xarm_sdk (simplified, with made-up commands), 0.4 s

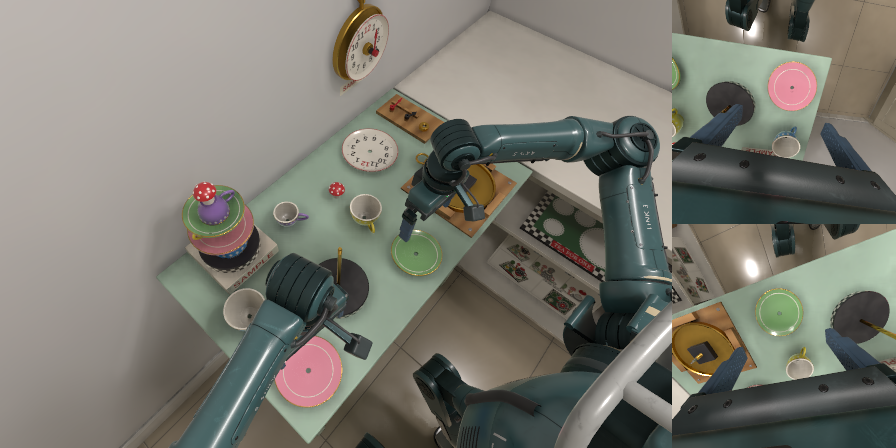R 426 -198 969, 0 0 -100, 0 100 0, 110. L 397 127 1000, 0 0 -100, 0 100 0, 110. Base. Camera 258 206 1608, 37 -35 -86, -67 -74 1
right.set_servo_cartesian([426.1, -197.7, 969.4, -180.0, 0.0, -180.0])
right.set_gripper_position(850)
left.set_servo_cartesian([396.7, 127.4, 999.7, -180.0, 0.0, -179.9])
left.set_gripper_position(850)
base.move(0.0, 0.0, 0.0)

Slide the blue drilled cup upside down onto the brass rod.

right.set_servo_cartesian([426.2, -197.8, 969.2, -180.0, 0.0, -180.0])
left.set_servo_cartesian([396.9, 127.3, 999.6, -180.0, 0.0, -179.9])
base.move(13.9, -13.3, 1.4)
